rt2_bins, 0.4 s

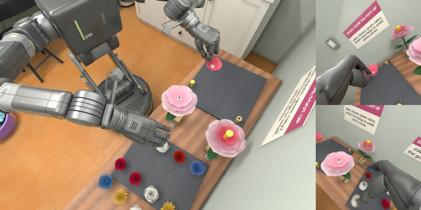R 624 -101 224, -14 31 -94, 91 41 0, 96, tips 15 -12 123, 21 106 124, 4 106 125, -13 107 122, -28 104 102. L 560 241 219, 37 7 -93, -90 -24 -37, 0, tips 15 -39 124, 17 -52 126, 7 -44 69, -10 -41 61, -21 -40 55. Base. Camera 806 -193 747, -38 26 -89, 64 77 -5

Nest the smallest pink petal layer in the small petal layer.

0 128 128 128 128 128 128 0 128 128 128 128 128 128 128 128 128 128 128 128 128 128 128 134 63 164 127 124 105 255 128 128 128 128 128 128 128 128 128 128 128 128 128 128 128 128 128 128
